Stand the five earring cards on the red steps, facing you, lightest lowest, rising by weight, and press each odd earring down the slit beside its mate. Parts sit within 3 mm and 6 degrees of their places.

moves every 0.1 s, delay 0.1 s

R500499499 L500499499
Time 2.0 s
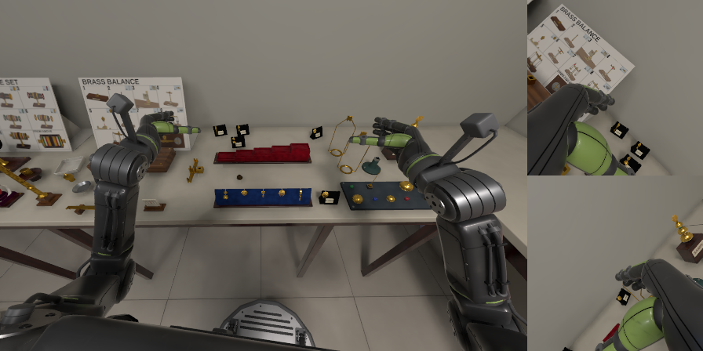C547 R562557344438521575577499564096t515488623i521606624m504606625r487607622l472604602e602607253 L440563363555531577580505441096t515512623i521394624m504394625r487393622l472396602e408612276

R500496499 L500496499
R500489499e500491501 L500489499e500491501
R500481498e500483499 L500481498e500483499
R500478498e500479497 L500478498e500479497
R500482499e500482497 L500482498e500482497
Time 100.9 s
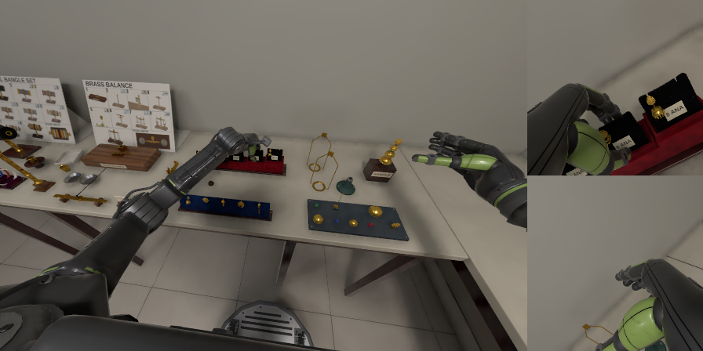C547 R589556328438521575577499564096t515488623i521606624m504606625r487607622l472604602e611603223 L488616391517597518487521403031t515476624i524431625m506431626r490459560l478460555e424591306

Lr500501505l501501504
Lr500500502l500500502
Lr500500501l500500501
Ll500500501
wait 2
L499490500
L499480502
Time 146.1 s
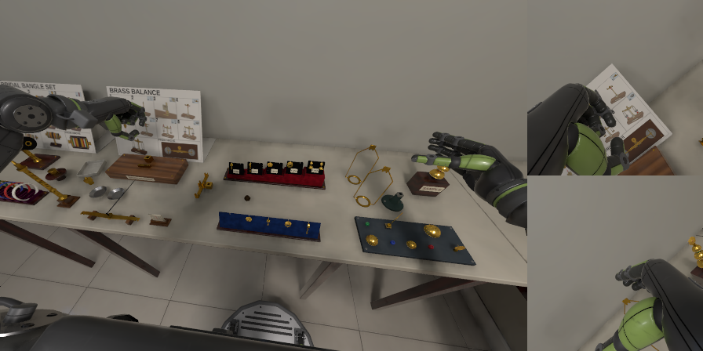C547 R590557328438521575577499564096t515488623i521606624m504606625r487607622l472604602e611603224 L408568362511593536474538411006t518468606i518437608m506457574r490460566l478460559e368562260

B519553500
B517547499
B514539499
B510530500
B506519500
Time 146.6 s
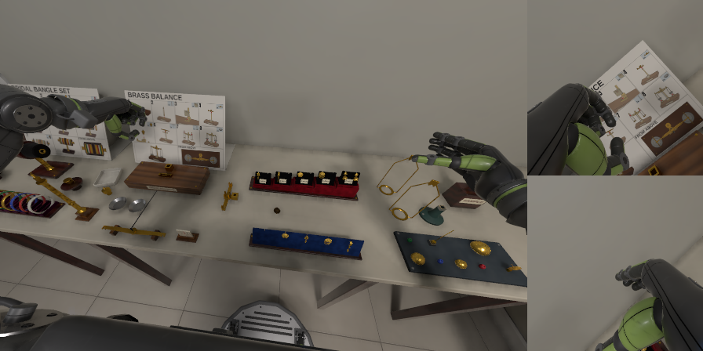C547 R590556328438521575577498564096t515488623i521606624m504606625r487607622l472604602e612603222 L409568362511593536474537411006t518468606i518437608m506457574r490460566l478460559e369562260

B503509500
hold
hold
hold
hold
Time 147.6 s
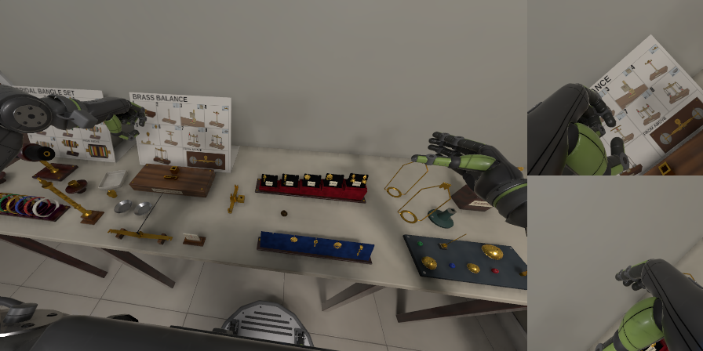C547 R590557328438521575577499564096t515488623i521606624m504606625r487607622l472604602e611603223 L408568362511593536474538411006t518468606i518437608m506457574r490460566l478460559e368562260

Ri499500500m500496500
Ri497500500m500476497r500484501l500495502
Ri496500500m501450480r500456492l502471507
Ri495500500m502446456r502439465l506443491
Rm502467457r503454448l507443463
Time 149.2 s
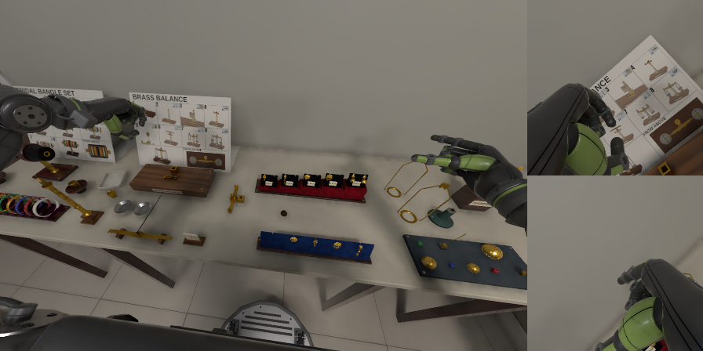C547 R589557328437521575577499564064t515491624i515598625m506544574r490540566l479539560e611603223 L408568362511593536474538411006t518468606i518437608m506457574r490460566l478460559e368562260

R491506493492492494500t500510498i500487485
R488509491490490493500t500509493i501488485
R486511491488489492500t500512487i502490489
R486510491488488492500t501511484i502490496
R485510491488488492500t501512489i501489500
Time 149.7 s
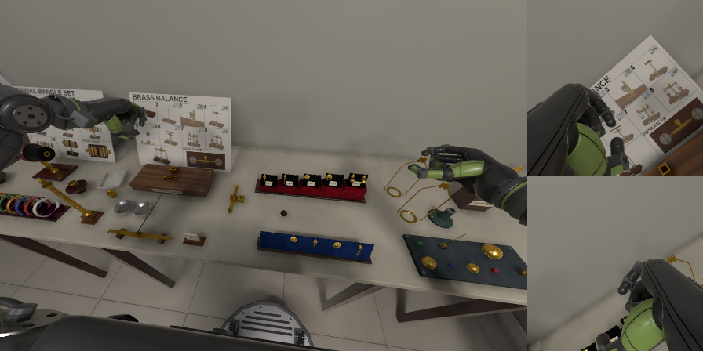C547 R583562323430542558565502576033t516511615i517575608m506544574r490540566l479540560e618594221 L408568362511593536474538411006t518468606i518437608m506457574r490460566l478460559e368562260

R485511491487488492500t501511494i500495500
R485511491487488492500t500510498i500496500
R485510491488488492500t500504499i501497499
R485510492489488491500t500505498i502490496m500500498r500500498l500500498
R484511492488488491500t501501500i500499500m500500501r499500500l500499500
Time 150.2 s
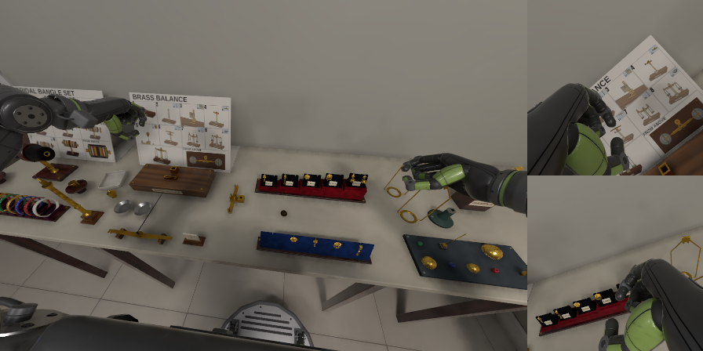C547 R574569318428563530548513587014t517525606i518565607m506543574r490540566l479540560e626580223 L408568362511593536474538411006t518468606i518437608m506457574r490460566l478460559e367562260

R483511492488488492500t501502500m500500501r500500501
R484511491488488492500t501504499i500498500m500501500r500500499l501500500e512427502
R487510491489489492500t500501501i500502501m500501500r501500500l501500500e505410501
R488510491489490492500t500500501m500500501r500500501e496412507
R486511492489490493500m500500501r500500501e489430517
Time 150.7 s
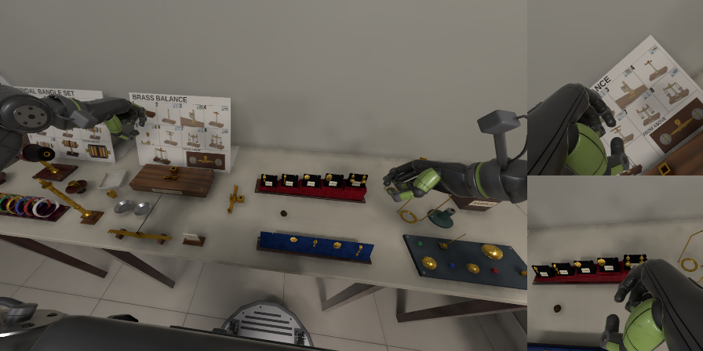C547 R566577312436577500532527591010t518529606i518564607m506544574r491540566l479539559e632546225 L408568362511593536474537411006t518468606i518437608m506457574r490460566l478460559e367562260

R484511493489489492500
R485512493488488492500
R485513493488488492500
R487514493488488492500
R488515494488488492500
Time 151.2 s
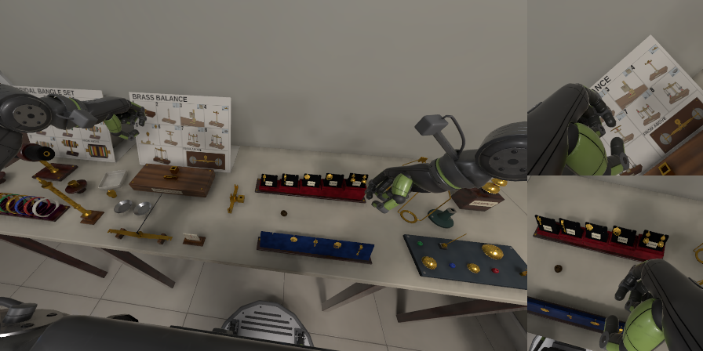C547 R558584307451582470518543588011t518528606i518566608m506544575r490540566l479539560e624517238 L408568362511593536474537411006t518468606i518437608m506457574r490460566l478460559e367561260

R489515495489489492500
R491516495490490492500
R492519494493493495500
R492524493
R493528493499499500500
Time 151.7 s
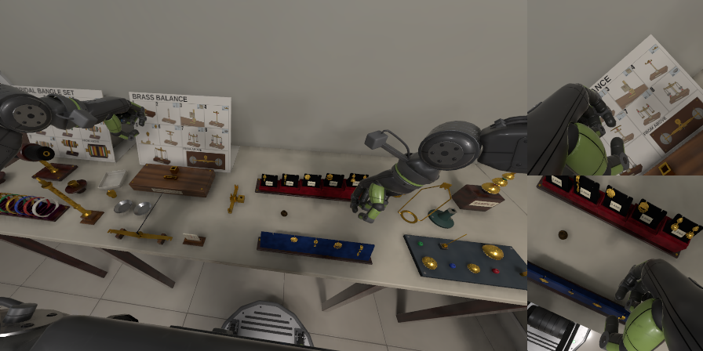C547 R553593304468579448509557582011t518528606i518566608m506544575r490540566l479539560e615508256 L408568362511593536474537411006t518468606i518437608m506457574r490460566l478460559e368561260

R495530494500500500500
R498531496
R499530498
R500527498
R501521499
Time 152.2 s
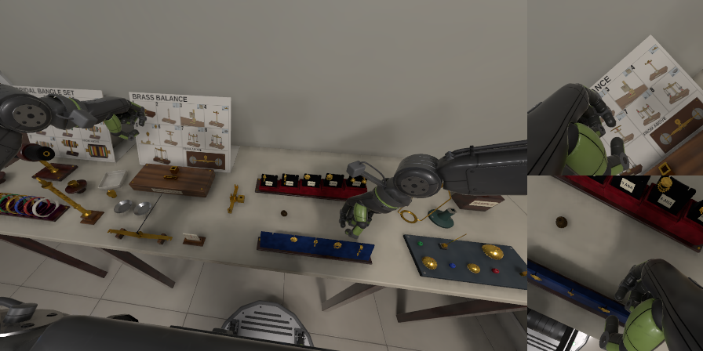C547 R551610302468579448509558581011t518528606i518566608m506544575r490540566l479539560e612511266 L408568362511593536474538411006t518468606i518437608m506457574r490460566l478460559e368561260

R502513499
hold
hold
hold
R500499499
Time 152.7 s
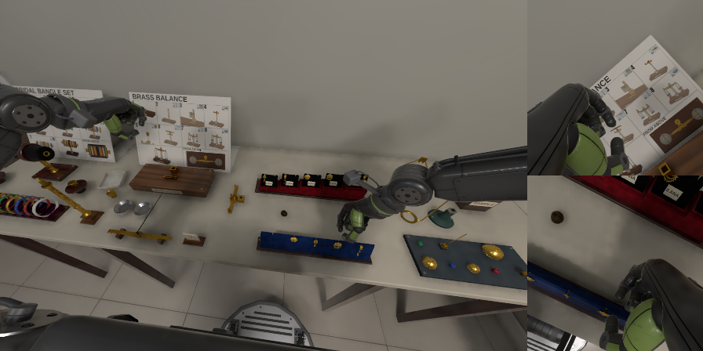C547 R551615302468579448509557582011t518528606i518566608m506544575r490540566l479539560e611513270 L408568362511593536474538411006t518468606i518437608m506457574r490460566l478460559e368561260

hold
R501500497
R503502491
R505503486
R506504484
R505505486
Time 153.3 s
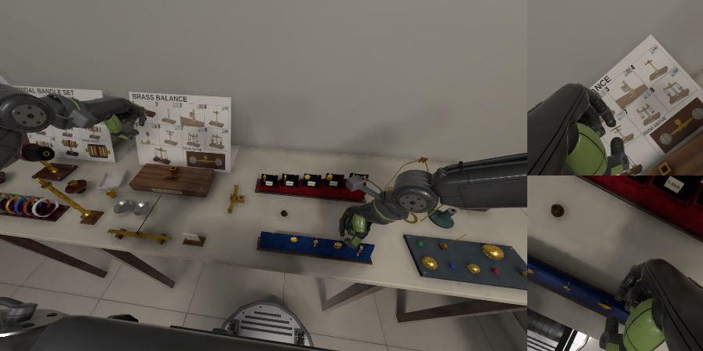C547 R552616299468579448509557582011t518528606i518566608m506544575r490540566l479539560e612513268 L408568362511593536474538411006t518468606i518437608m506457574r490460566l478460559e368561260

R503506490
R501505494
R501504495i499500500
hold
Ri499502502
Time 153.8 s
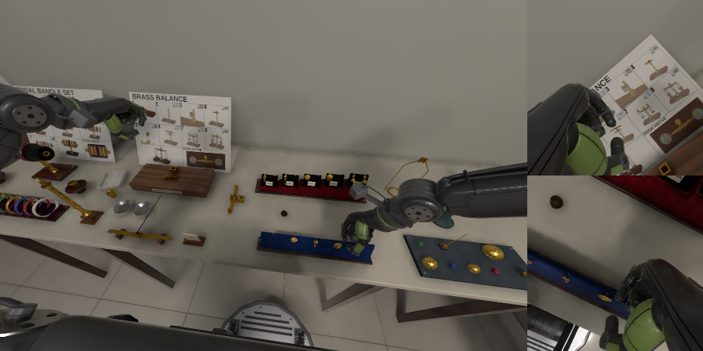C547 R553618296468580449509556582011t518528606i518564606m506544575r490540566l479539560e613513266 L408568362511593536474537411006t518468606i518437608m506457574r490460566l478460559e368561259

hold
Ri499502503
hold
R501499499500500500500
R501499497i499502503
R501500497499500500500i499503503
Ri499502502
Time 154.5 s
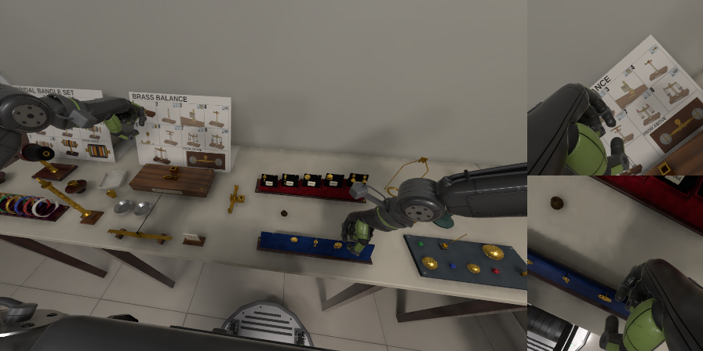C547 R553617296468580450509556583011t518528606i517565608m506544575r490540566l479539560e613513266 L408568362511593536474538411006t518468606i518437608m506457574r490460566l478460559e368561260

hold
hold
R502499497
R502497497
R502496499
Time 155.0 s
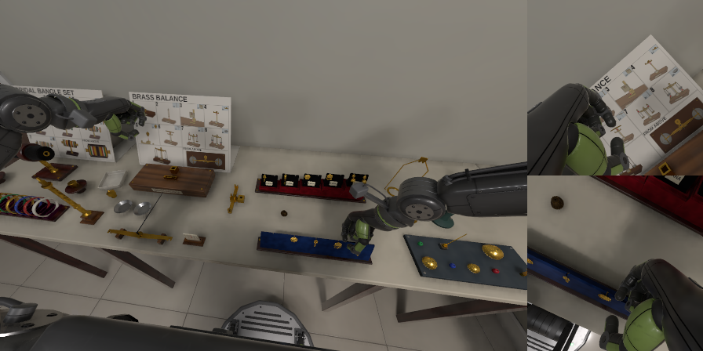C547 R553617296468580449509556582012t518528606i517566609m506544575r490540566l479539560e613513266 L408568362511593536474538411006t518468606i518437608m506457574r490460566l478460559e368561260

R501496500
Ri500499499
R501498500i501498498
hold
Ri500499499
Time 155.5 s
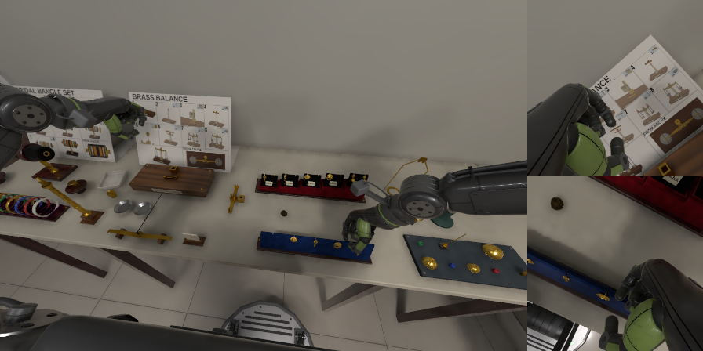C547 R554616297468580448509557582012t518528607i517566608m506544575r490540566l479539560e613513265 L408568362511593536474538411006t518468606i518437608m506457574r490460566l478460559e368561260

hold
hold
R501500498
R502500498
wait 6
R501500499
hold
hold
R500500499
R500501498
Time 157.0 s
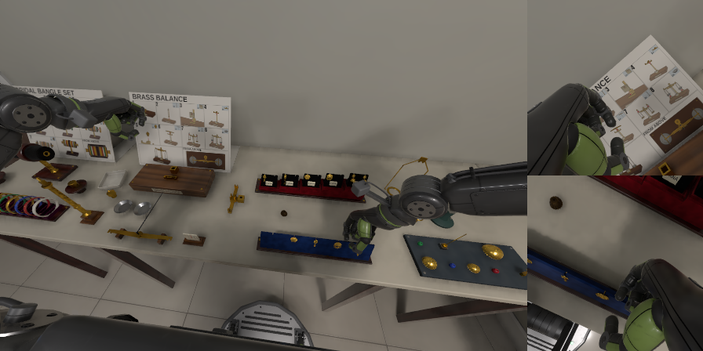C547 R554616296468580448509557582012t518528607i517566608m506544575r490540566l479539560e613513265 L408568362511593536474538411006t518468606i518437608m506457574r490460566l478460559e368561260

hold
hold
R501500499
hold
R500501499
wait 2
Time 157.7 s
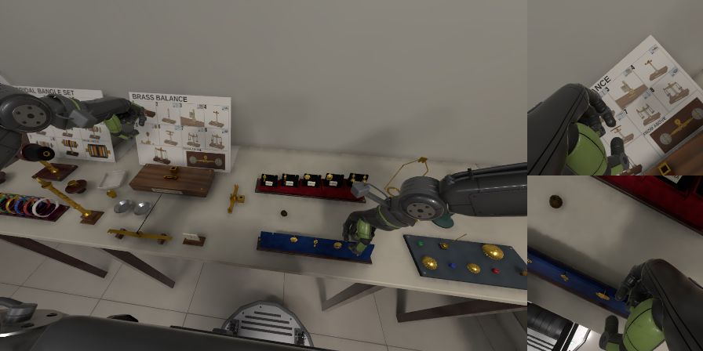C547 R554617296468580448509557582012t518528607i517566608m506544575r490540566l479539560e613513266 L408568362511593536474538411006t518468606i518437608m506457574r490460566l478460559e368561260

R501500498
hold
R501499499
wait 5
R500500500
R497500503
R494500507
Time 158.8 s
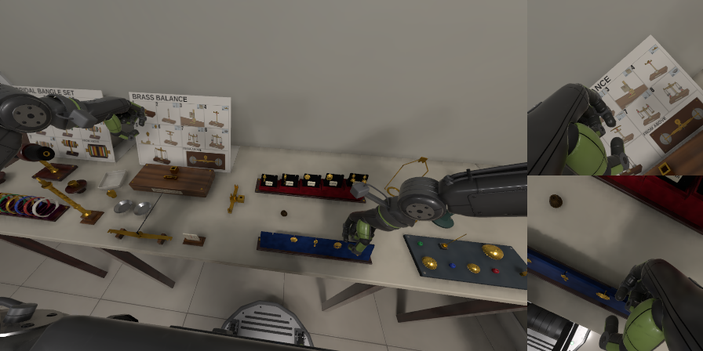C547 R554617296468580448509557582012t518528607i517566608m506544575r490540566l479539560e613513266 L408568362511593536474538411006t518468606i518437608m506457574r490460566l478460559e368561260

R493502509499501500500e497507511
R493505509e501512510
R495506504e500511508
R498506500
R500506497
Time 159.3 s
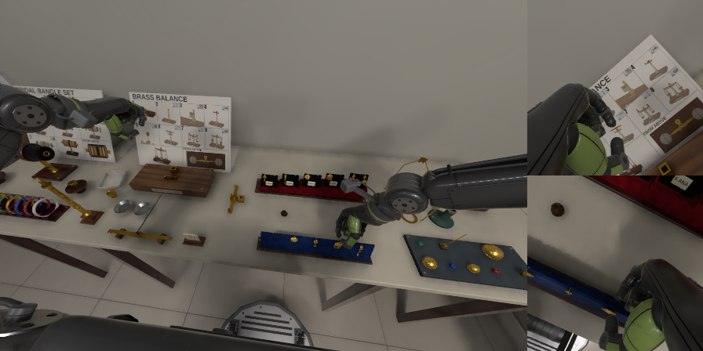C547 R550619300468579448510558581012t518528607i517566608m506544575r490540566l479539560e612517271 L408568362511593536474538411006t518468606i518437608m506457574r490460566l478460559e368561260

R500506496
R500504496
R501501498
hold
hold
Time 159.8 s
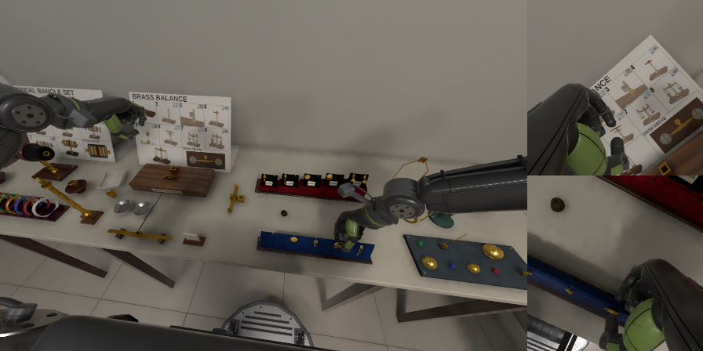C547 R550622299468579448510558581012t518528607i517566608m506544575r490540566l479539560e611518273 L408568362511593536474537411006t518468606i518437608m506457574r490460566l478460559e368561260

hold
Rt500505500i501495500
hold
Ri501495500
Ri500495500
Rt500501500i500495500
Rt500502500i501495500
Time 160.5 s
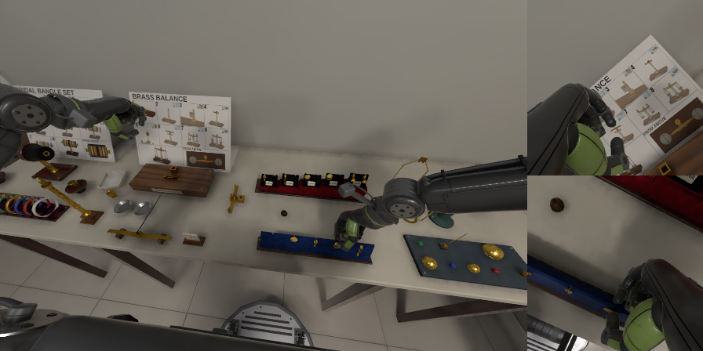C547 R550621299468579448510558581004t518533607i518560608m506544575r490540566l479539560e611518272 L408568362511593536474538411006t518468606i518437608m506457574r490460566l478460559e368561260

Rt500503500i501495500
Rt500503500i501495500
Rt500499499i500499499
Rt500500498i500499498m500500498r500500499l500500499
Rr500500498l500501498
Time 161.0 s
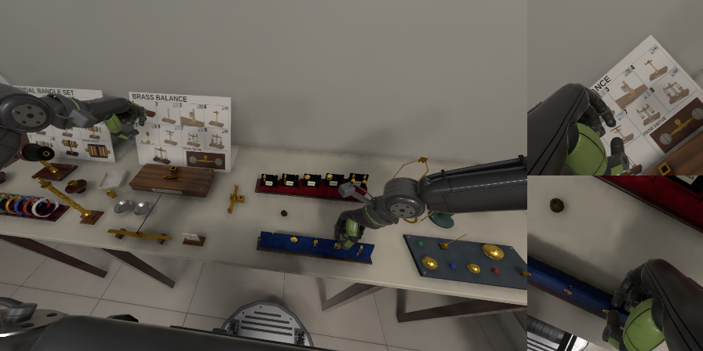C547 R550621300468579448510557581000t518534607i519555608m506544574r490540566l479539560e611518272 L408568362511593536474538411006t518468606i518437608m506457574r490460566l478460559e368561260

Ri500498499m500500497r500500497
Rt500501500
Rl500500499
hold
hold
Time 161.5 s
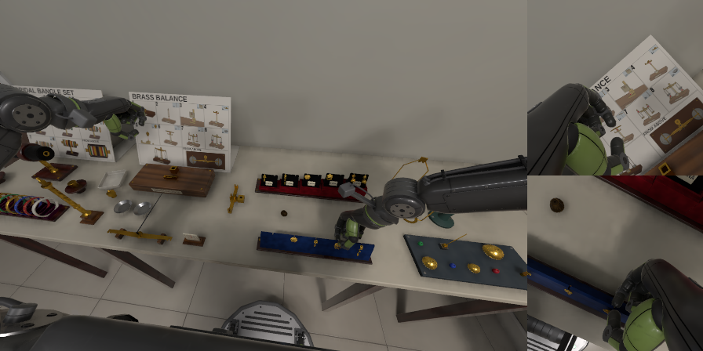C547 R550621299468579448510558581000t518535606i519555608m506544571r490540563l479540557e611518272 L408568362511593536474537411006t518468606i518437608m506457574r490460566l478460559e368561260

R501496500
R501493501
R501491502
R501491502
R501489502
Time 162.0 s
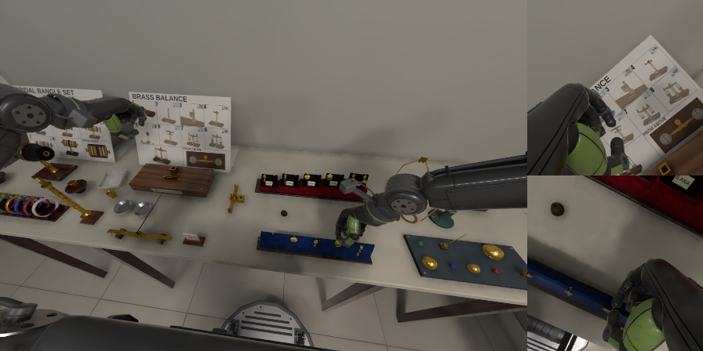C547 R550619300468579448510558581000t518535606i519554608m506544571r490540563l479540557e611517271 L408568362511593536474538411006t518468606i518437608m506457574r490460566l478460559e368561260

R501488502
R501492501
hold
hold
R501492499
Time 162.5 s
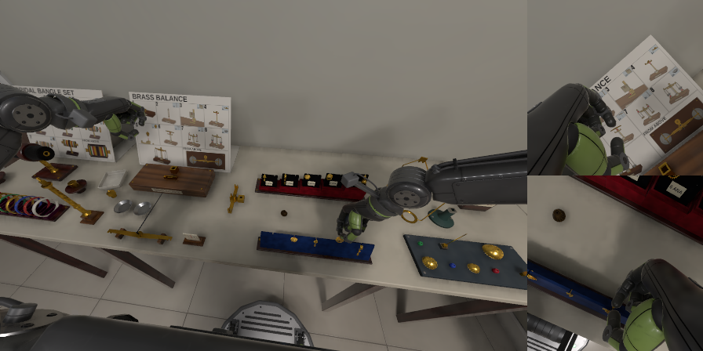C547 R550615301468579448510557581000t518535606i519554608m506544571r490540563l479540557e612516269 L408568362511593536474538411006t518468606i518437608m506457574r490460566l478460559e368561260

R502485499
R507482495
R514483490
R523487485
R529492481
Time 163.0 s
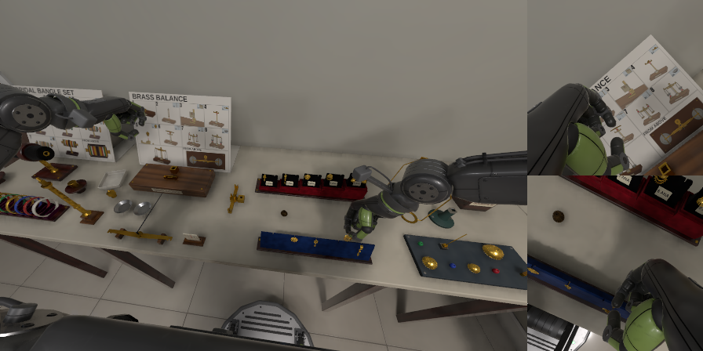C547 R554608299468579448510557581000t518535606i519554608m506544571r490540563l479540557e616514262 L408568362511593536474538411006t518468606i518437608m506457574r490460566l478460559e368561260

R531495479
R530496479
R530496479
R529496480
R522497485e513535464
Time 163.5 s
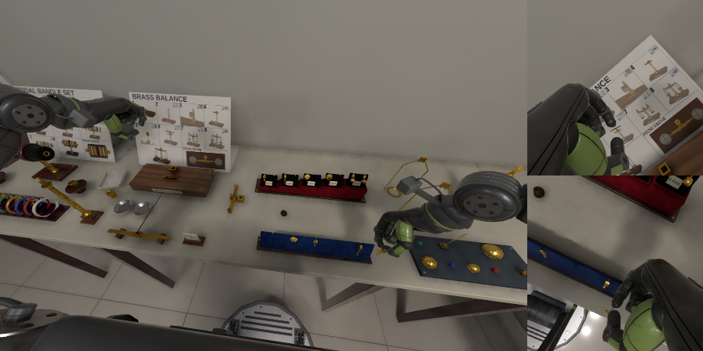C547 R572605288467579449510557582000t517535606i519554608m506544571r490540563l479540557e629527234 L408568362511593536474538411006t518468606i518437608m506457574r490460566l478460559e367561260

R516498489e509536474
R513498491e506536479
R510498492499499500500e502519486
R511498492
R518497487499499499500
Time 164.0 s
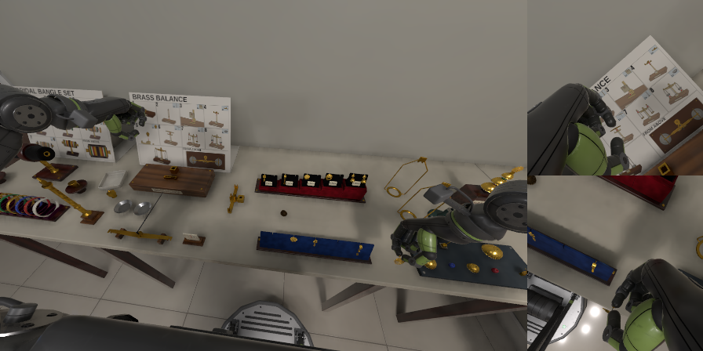C547 R578605284467579448509557581000t518535606i519554608m506544571r490540563l479540557e631540225 L408568362511593536474538411006t518468606i518437608m506457574r490460566l478460559e367562260

R526496483
R531495480
R532494480
R529494488
R524495499499500500500
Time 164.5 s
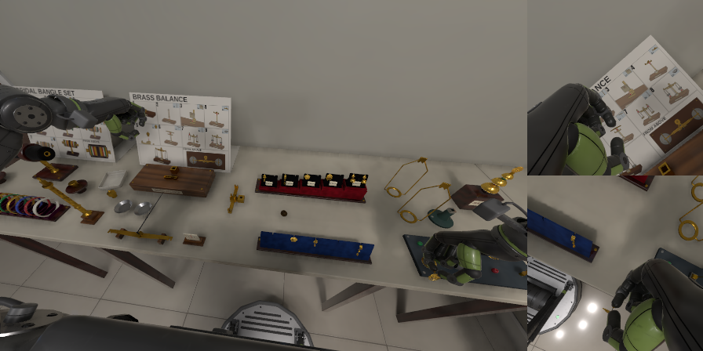C547 R593602275468579448509557581000t517535606i519554608m506544571r490540563l479540557e625520215 L408568362511593536474538411006t518468606i518437608m506457574r490460566l478460559e367561260

R511497514
R496498527
R489499530498500501500
R489499527
R490499524499500501500e513567519
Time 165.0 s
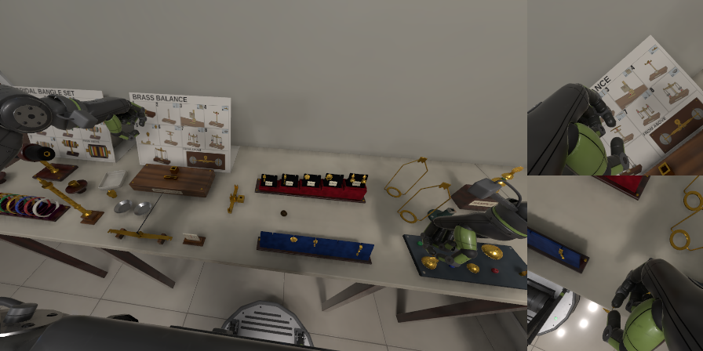C547 R593601287467577446508560580000t518535606i519554608m506544571r490540563l479540557e630533222 L408568362511593536474537411006t518468606i518437608m506457574r490460566l478460559e367561260

R493499520e507592519
R493499517
R491497518
R491498517499499500500
R489498522
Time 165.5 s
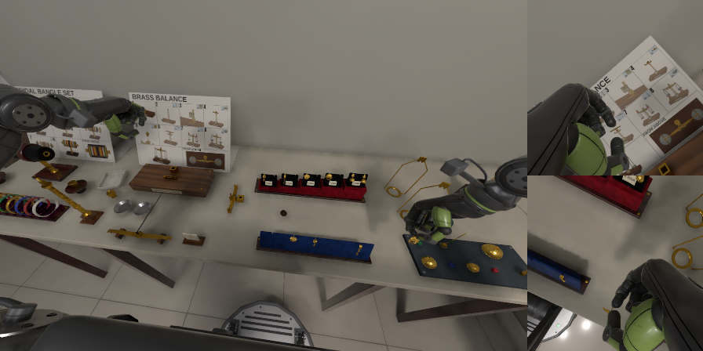C547 R590600296466577446508560580000t518535606i519554608m506544571r490540563l479540557e630565232 L408568362511593536474538411006t518468606i518437608m506457574r490460566l478460559e367561260

R487498528499500500500e489521538
R486497532499499500500e489509541
R486497533499499501500e489501540
R486497534499500501500e490496536
R487498533499500500500e490492534
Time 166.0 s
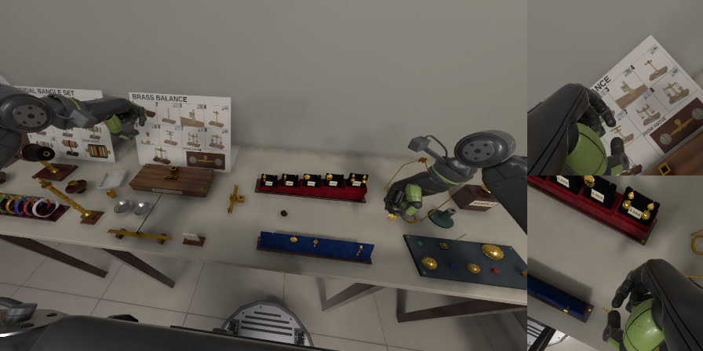C547 R584600312465575443506562578000t518535606i519554608m506544571r490540563l479540557e625574251 L408568362511593536474537411006t518468606i518437608m506457574r490460566l478460559e367561260

R487498532e487496533
R487498532500500501500e484498533
R487498532499500501500e484494531
R487497533e482493531
R487498533500500500500
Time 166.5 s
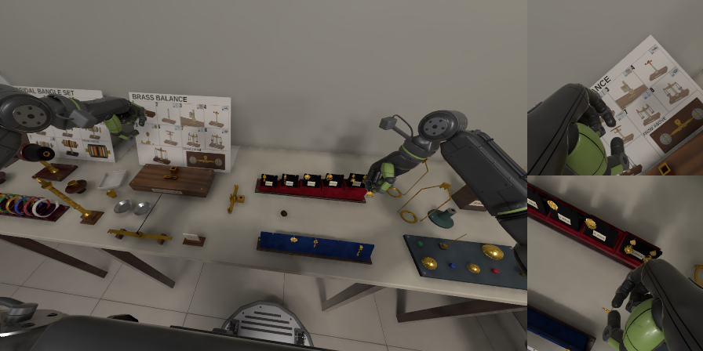C547 R577599330464573441505564576000t518535606i519554608m506544571r490540563l479540557e618571269 L408568362511593536474537411006t518468606i518437608m506457574r490460566l478460559e367561259

R487498532499500501500
R487498532
R487497532500500500500
R488499531500500500500
R489500529499500500500
